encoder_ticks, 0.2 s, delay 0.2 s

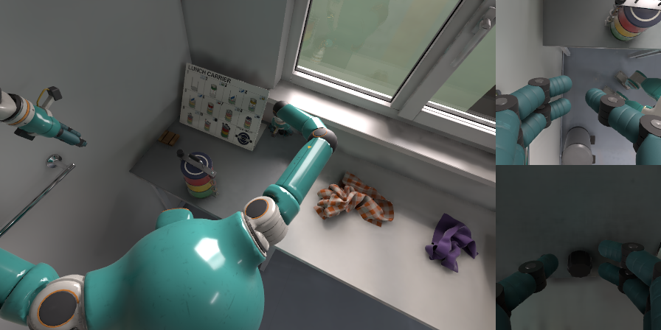R joints 68 82 -83 71 85 -56 -29, 503 -598 33, 19 -24 -95, 77 63 -1, 36, tips 0 -27 145, 12 26 147, -12 26 147. L joints 118 69 -55 101 119 -102 108, 385 138 474, 22 -23 -95, -78 -62 -3, 12, tips 0 15 145, 12 -14 147, -12 -14 147. Torso joints 483. Base. Camera -151 -88 997, 47 -24 -85, -41 -91 4
2825,2976,1107,2855,3019,1408,1719,36,0,-27,145,12,26,147,-12,26,147,3388,2833,1423,3202,3399,891,3277,12,0,15,145,12,-14,147,-12,-14,147,483,0,0,2048

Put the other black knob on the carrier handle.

2814,2936,1114,2768,3041,1418,1663,36,0,-27,145,12,26,147,-12,26,147,3388,2833,1423,3202,3399,891,3277,12,0,15,145,12,-14,147,-12,-14,147,483,0,0,2048
